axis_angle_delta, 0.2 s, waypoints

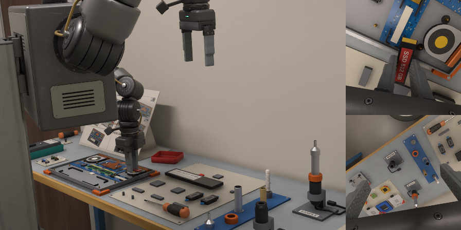R 369 -114 1291, 0 0 -100, 0 100 0, 110. L 336 414 858, 0 -1 -100, 84 54 -1, 21. Base. Camera -190 -1300 1457, 37 90 -23, 92 -39 -6

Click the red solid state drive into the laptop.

right position: 0.0 0.0 0.0
left position: -2.7 2.7 -0.3; rotation: 0.00 0.00 -1.00 9.5; gripper: 0.0
base: 0.0 0.0 0.0
